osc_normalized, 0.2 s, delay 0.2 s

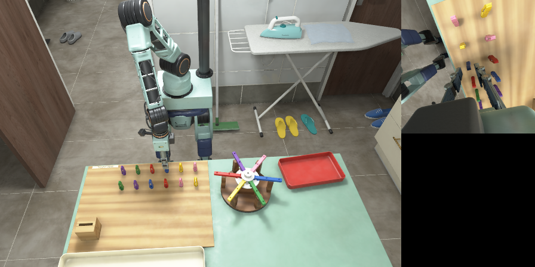R 369 -60 90, 1 0 -100, 100 -1 1, 38. Base. Camera 1163 82 1131, -67 1 -74, 4 100 -2

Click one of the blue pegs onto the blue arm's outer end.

[-0.001, 0.001, -0.006, 0.007, 0.004, 0.007, 0.45, 0.000, 0.000, 0.000]
